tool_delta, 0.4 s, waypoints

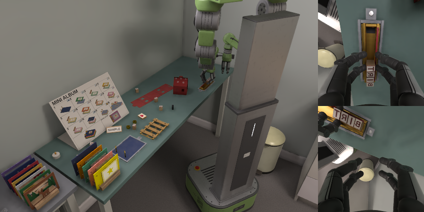R 501 835 1697, 0 100 0, 18 0 98, 39, tips 18 -27 146, 18 28 147, -18 27 147, -18 -27 147. L 353 889 1626, -5 100 3, -82 -5 58, 17, tips 18 16 147, 18 -17 147, -18 -17 147, -18 17 147. Base. Camera 925, -1 56 83, 100 2 0

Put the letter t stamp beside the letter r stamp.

R500500500500500500501i500500500m500500500r500500500 L500500501500500500502t500503500i500498500m500505498r500497499 B500500500
